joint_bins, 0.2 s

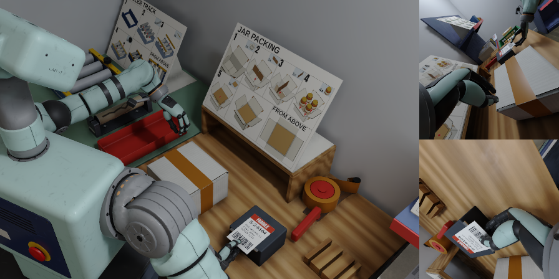R joints -11 43 -51 121 -11 -85 -67, 292 -278 75, 94 -34 -5, -5 1 -100, 9, tips 13 29 103, 18 50 104, 4 52 105. L joints 51 15 -25 57 106 -94 -41, 519 24 184, -2 -18 -98, 6 98 -18, 5, tips 13 -31 105, 18 -48 105, 4 -48 105. Torso joints 396. Base. Camera -352 -512 1084, 66 33 -68, 44 -90 0

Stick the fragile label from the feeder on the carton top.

128 128 128 128 128 128 128 56 127 124 129 128 130 129 127 129 129 128 128 128 128 128 128 128 13 128 128 128 128 128 128 128 128 128 128 128 128 128
